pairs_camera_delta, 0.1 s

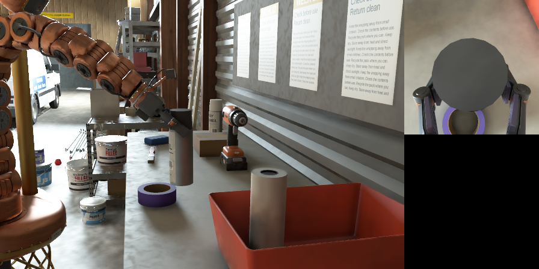R -49 -14 1053, 76 62 16, 4 20 -98, 63. Camera 401, 1 -98 -19

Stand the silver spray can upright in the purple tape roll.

position x=-25 y=-3 z=+10 rotation rx=+0.1 ry=-0.2 rz=+0.6 grip=-10
